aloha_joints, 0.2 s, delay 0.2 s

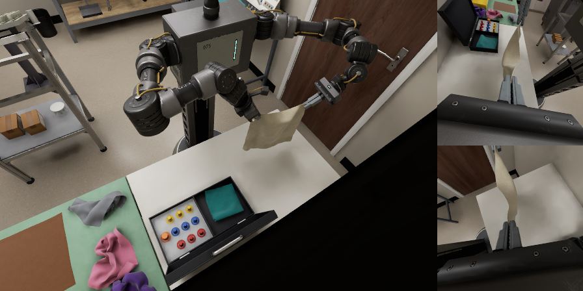R joints 102 26 -80 123 -63 4 114, 444 1 1157, 11 58 -81, 98 -18 0, 2. L joints 91 58 -79 103 -62 43 53, 487 224 1150, -13 -79 -60, -99 17 0, 2. Torso joints 789. Base. Camera 865 -448 1835, -46 30 -84, 49 87 5
[1.589, 1.008, -1.371, 1.806, -1.076, 0.756, 0.928, 0.02, 1.772, 0.451, -1.396, 2.149, -1.092, 0.063, 1.985, 0.02, 0.789, 0.000, 0.000, 0.000]

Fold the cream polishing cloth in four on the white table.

[1.634, 0.990, -1.455, 1.691, -1.185, 0.868, 0.697, 0.00, 1.791, 0.372, -1.404, 2.243, -1.120, -0.062, 2.223, 0.00, 0.789, 0.000, 0.000, 0.000]
